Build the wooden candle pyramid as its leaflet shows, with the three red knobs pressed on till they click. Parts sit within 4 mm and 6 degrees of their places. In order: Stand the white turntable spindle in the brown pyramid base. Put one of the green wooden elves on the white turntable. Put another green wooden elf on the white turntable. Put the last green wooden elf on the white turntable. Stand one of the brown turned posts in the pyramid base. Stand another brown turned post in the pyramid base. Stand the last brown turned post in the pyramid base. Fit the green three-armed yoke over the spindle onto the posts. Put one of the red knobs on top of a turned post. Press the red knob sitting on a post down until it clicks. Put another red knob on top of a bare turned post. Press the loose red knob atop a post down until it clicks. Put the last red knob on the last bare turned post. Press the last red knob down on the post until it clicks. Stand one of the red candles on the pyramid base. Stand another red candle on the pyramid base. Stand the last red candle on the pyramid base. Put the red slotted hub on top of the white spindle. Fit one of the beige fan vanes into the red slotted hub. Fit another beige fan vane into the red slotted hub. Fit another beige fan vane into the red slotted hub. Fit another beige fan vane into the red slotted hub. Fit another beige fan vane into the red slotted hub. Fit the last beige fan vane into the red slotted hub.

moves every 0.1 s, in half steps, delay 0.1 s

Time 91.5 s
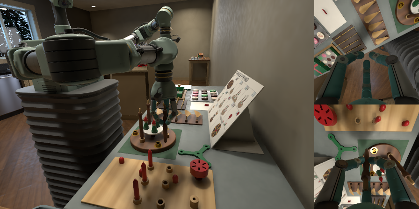C518 R505561393500600500429500570010t500487646i510506646m489507646e461501341 L513518495500600500474500404014t500515647i513492647m487492647e480473556

R508496592
R507500568
R504502548
R501506532
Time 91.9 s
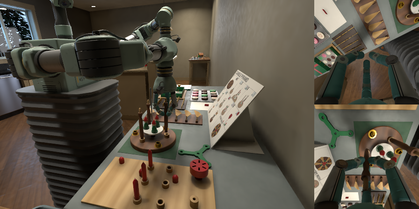C518 R506560408500600500429500571010t500487646i510506646m489507646e467502350 L513518495500600500474500404014t500515647i513492647m487492647e480473556

R499510518
R498512508
R498512500
R498508498
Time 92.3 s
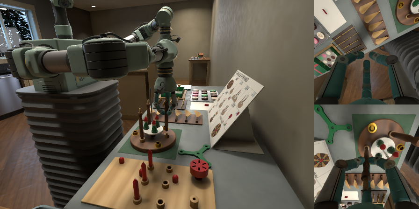C518 R507562411500600500429500570010t500487646i510506646m489507646e468503352 L513518495500600500474500404014t500515647i513492647m487492647e480473556

hold
hold
hold
hold
hold
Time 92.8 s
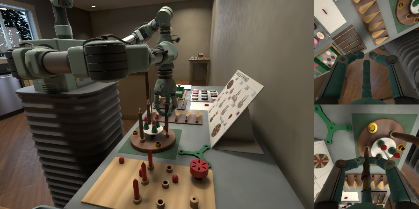C518 R507563411500600500429500571010t500487646i510506646m489507646e468504352 L513518495500600500474500403014t500515647i513492647m487492647e480473556

hold
hold
hold
R496498498
R496498496
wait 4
R496502498
R496506498498500498500
R496510498
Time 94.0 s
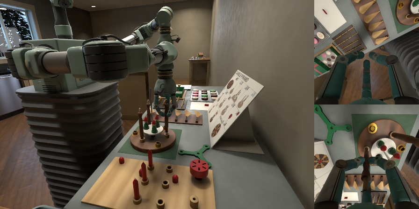C518 R507564410500600500429500571010t500487646i510506646m489507646e468504352 L513518495500600500474500404014t500515647i513492647m487492647e480473556

R496510498
R496510498
R496510498
R498512498
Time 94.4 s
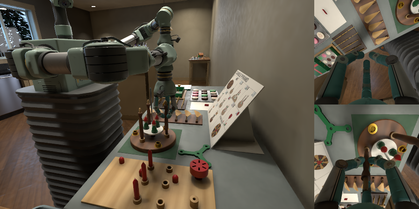C518 R506566410501600499429501571010t500487646i510506646m489507646e468505352 L513518495500600500474500403014t500515647i513492647m487492647e480473556

R498512498
R498512498
R498512498
R496510498
